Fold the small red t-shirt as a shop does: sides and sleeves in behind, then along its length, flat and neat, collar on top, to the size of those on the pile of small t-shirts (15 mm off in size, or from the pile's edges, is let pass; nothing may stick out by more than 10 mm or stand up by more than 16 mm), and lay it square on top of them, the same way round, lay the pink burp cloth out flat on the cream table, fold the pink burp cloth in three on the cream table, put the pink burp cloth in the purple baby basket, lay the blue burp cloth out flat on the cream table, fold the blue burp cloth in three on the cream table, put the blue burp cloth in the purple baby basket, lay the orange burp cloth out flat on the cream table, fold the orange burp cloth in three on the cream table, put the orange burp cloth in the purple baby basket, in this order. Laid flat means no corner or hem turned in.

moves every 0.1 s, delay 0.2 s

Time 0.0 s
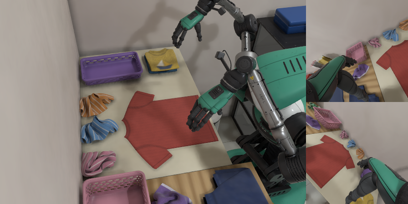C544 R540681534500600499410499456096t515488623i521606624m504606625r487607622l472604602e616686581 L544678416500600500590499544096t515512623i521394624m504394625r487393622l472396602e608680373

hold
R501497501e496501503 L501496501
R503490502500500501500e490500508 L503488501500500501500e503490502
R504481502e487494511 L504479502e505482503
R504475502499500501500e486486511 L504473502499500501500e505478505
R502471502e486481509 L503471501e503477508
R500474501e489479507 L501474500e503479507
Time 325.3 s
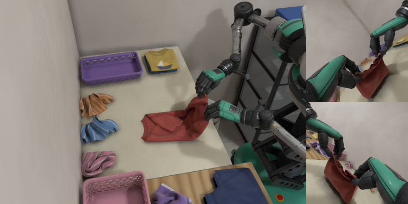C544 R556718487449575458442434452001t515536626i520553626m504552626r487547622l472549609e617680600 L558718458440576526569565469000t516460623i521444625m504445625r487449621l473447609e651693365

R482487498509501489500 L481486499494502487500
R483489497509501488500 L482489500493503486500
R483489496509500487500 L482489500492502487500
R484490497509500488500 L483490500492502488500
R486491497509500489500e489470478 L484491500493502488500
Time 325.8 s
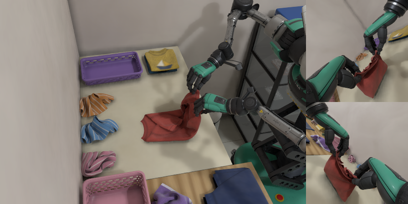C544 R546712486464589472431455443001t515536626i520553626m504552626r487547622l472549609e610668594 L548712457460589520579545459000t516460623i521444625m504445625r487449621l473447609e640676370

R487493498509500489500 L485492500493502488500
R487493498508500490500 L486493500493501489500
R487494498507501491500 L487494500494501490500
R488495497507501491500 L487496501495502491500
R489497497507500491500 L488496501495502491500
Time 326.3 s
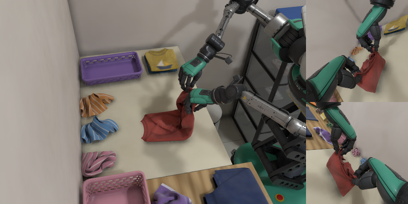C544 R539708485482598487425478438001t515536626i520553626m504552626r487547622l472549609e604655584 L541708457480598508585521452000t516460623i521444625m504445625r487449621l473447609e631664379

R490498498507500492500 L489497500494501491500
R491498499506500493500 L490498500495501492500e488494518
R495498499 L494498500497501496500
R498499500501500499500 L498499500
hold
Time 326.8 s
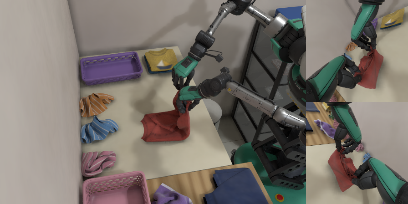C544 R533707485496600499422497437001t515536626i520553626m504552626r487547622l472549609e599651574 L535707456496600500586503449000t516460623i521444625m504445625r487449621l473447609e623661388

hold
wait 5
R501500500 L501499500
R503500500 L503499500 B502500500
R504499501 L504499501 B504500500
R505499501 L505500501 B505500500
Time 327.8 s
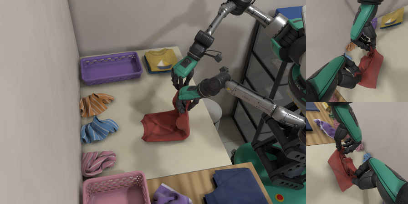C544 R533707485496600500422497437001t515536626i520553626m504552626r487547622l472549609e599651573 L535707456496600500586503448000t516460623i521444625m504445625r487449621l473447609e622661389

R506500501 L506501501500500499500 B506500500
R508500501 L508500502 B508500500
R509500502 L509499502 B510500500
R510500502 L510500502 B511500500
R511500502 L511500502 B511500500
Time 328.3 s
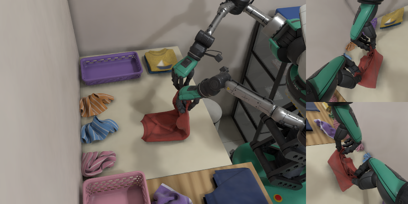C544 R533706485496600500422497437001t515536626i520553626m504552626r487547622l472549609e597651574 L535707456496600500586503448000t516460623i521444625m504445625r487449621l473447609e621661387

R513499502e506496506 L513500502 B512500500
R515499503 L515499503 B514500500
R515499503 L515499503 B515501500
R514500503 L514501503 B515501500
R515500503 L515500502e507495494 B516500500
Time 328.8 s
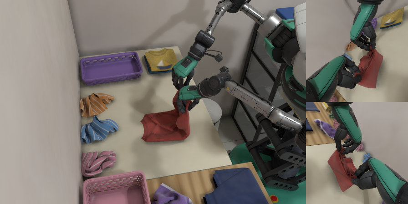C544 R534706485496600500422497437001t515536626i520553626m504552626r487547622l472549609e593650576 L536707457496600500586503448000t516460623i521444625m504445625r487449621l473447609e617660383

R517499503 L517499503e507493495 B517500500
R517500504 L517499504 B517500500
R516500503 L517500503 B517500500
R517500503e507497506 L517500503 B517500500
R517499503 L517500504 B517500500
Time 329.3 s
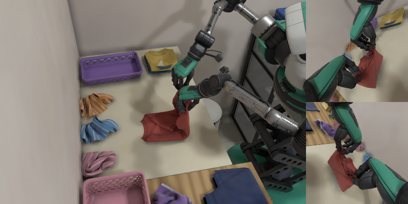C544 R533707485496600500422497437001t515536626i520553626m504552626r487547622l472549609e588650579 L535707456496600500586503448000t516460623i521444625m504445625r487449621l473447609e612658378

R517499503 L517500503 B517500500
R516499504 L516500503 B516500500
R515499503 L516499503 B516501500
R516500503 L516499503 B516501500
R515500502 L515499503 B515500500
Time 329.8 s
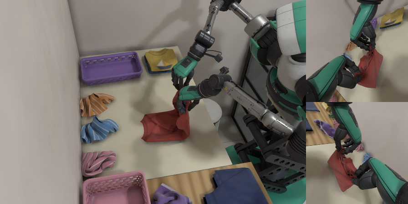C544 R533707485496600500422497437001t515536626i520553626m504552626r487547622l472549609e583650581 L535707456496600500586503449000t516460623i521444625m504445625r487449621l473447609e607657374

R513500503 L513500503 B514500500
R513499504 L513499503 B513500500
R513499502 L513499502 B512500499
R511499501 L511500502 B511500500
R509499502 L510500502 B510500500
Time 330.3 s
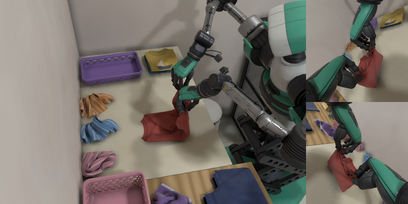C544 R533707485496600499422497437001t515536626i520553626m504552626r487547622l472549609e578651583 L535707456496600500586503448000t516460623i521444625m504445625r487449621l473447609e601657370

R509500502e504498502 L508500502e504496500 B509500500
R508500502 L507499502 B507500500
R506499501 L506499501 B506500500
R505499501 L506500501 B504500500
B503500500
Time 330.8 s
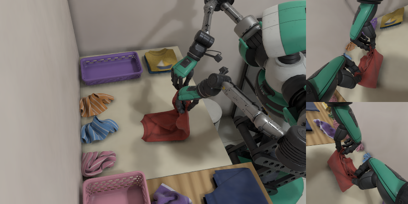C544 R533707485497600500422497437001t515536626i520553626m504552626r487547622l472549609e576651584 L535707456496600500586503448000t516460623i521444625m504445625r487449621l473447609e598655368

R501500500
L501499500
hold
hold
hold
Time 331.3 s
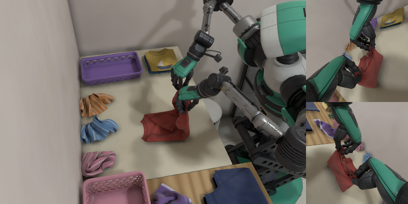C544 R533707485497600500422497437001t515536626i520553626m504552626r487547622l472549609e575651584 L535707456497600500586503448000t516460623i521444625m504445625r487449621l473447609e597655368

hold
R494500500500500498500 L494500500500500498500
R488501499500500496500 L488500499500500496500
R485502499500499494500 L485502499501500494500
R485502500501499494500 L484503499501499494500
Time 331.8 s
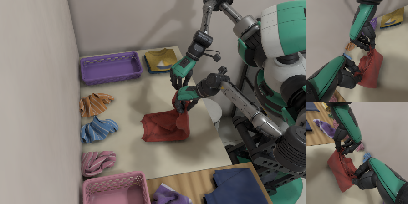C544 R531707485498600500422499437001t515536626i520553626m504552626r487547622l472549609e574651583 L534707456498600500586501448000t516460623i521444625m504445625r487449621l473447609e596655368

R484503500501499494500 L484503499500499494500
R484504500500500494500 L484503499500500494500
R483505499500500493500 L484504499501500494500
R483506499500499493500 L483506498501499493500
R483507499501499493500 L482507498500499493500
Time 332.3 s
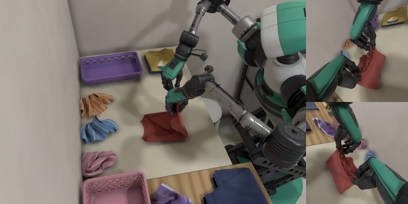C544 R523709484510599501423508437001t516536626i520553626m504551626r487547622l472549609e570652579 L526709456510599501585492449000t516460623i521444625m504445625r487449621l473447609e591657372

R483508499501500493500e489500488 L482508499500500493500e487503513
R482510499500500493500e488501486 L482510499500500494500
R482512499500500494500 L483512499501500494500
R483515499500500494500 L483515499501500494500
R484516499500500494500 L483516499500500494500
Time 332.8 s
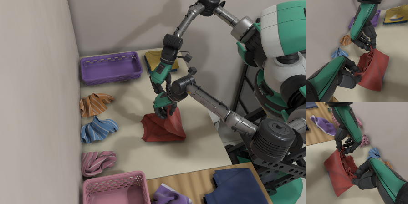C544 R514713484523597502426519436001t516536626i520553626m504551626r487547622l472549609e564652573 L517713455523597502584481449000t516460623i521444625m504445625r487449621l473447609e584660379

R485516499500500494500 L485516498500499494500
R487516500501500494500 L486515499500499494500
R488515500501500494500 L488515499500500494500
R489515499500500495500 L489514499500500495500
R490515499500500495500 L490514499501500495500
